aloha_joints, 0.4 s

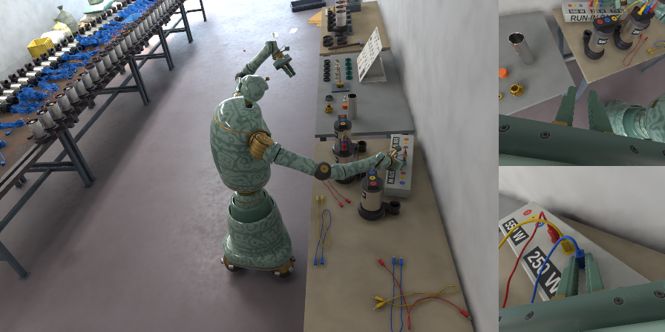R joints 70 32 -43 44 91 -41 -25, 793 -349 79, 79 29 -53, 35 -94 1, 12. L joints 85 79 -32 107 155 -110 16, 451 338 387, 37 -59 -72, -84 -54 1, 19. Torso joints 244. Base. Camera -148 -1770 1428, 9 79 -61, 96 -23 -17
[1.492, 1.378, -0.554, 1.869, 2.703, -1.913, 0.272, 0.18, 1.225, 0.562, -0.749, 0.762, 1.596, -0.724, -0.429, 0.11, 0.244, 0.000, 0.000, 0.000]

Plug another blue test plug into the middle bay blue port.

[1.491, 1.377, -0.555, 1.869, 2.701, -1.912, 0.271, 0.18, 1.219, 0.568, -0.751, 0.774, 1.591, -0.723, -0.418, 0.24, 0.244, 0.000, 0.000, -0.001]
